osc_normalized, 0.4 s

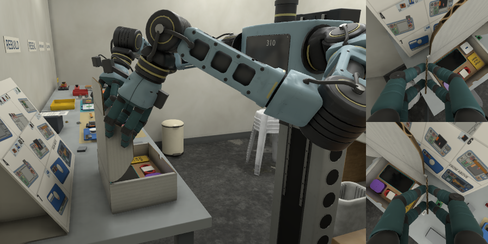R 579 -95 997, 40 26 -88, 57 -82 1, 0, tips 19 -7 131, 19 7 131, -19 7 131, -19 -7 130. L 581 153 999, 40 -26 -88, -58 -81 -2, 0, tips 19 7 131, 19 -7 131, -19 -8 131, -19 6 130. Base. Camera 669 689 1166, -37 -89 -26, -92 38 0

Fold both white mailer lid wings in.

[-0.106, 0.077, -0.037, 0.049, -0.187, -0.623, 1.00, 0.000, 0.000, 0.000, 0.000, 0.000, 0.000, 0.000, 0.000, 0.000, 0.000, 0.000, 0.000, -0.103, -0.073, -0.036, -0.056, -0.185, 0.630, 1.00, 0.000, 0.000, 0.000, 0.000, 0.000, 0.000, 0.000, 0.000, 0.000, 0.000, 0.000, 0.000, 0.000, 0.000, 0.000]
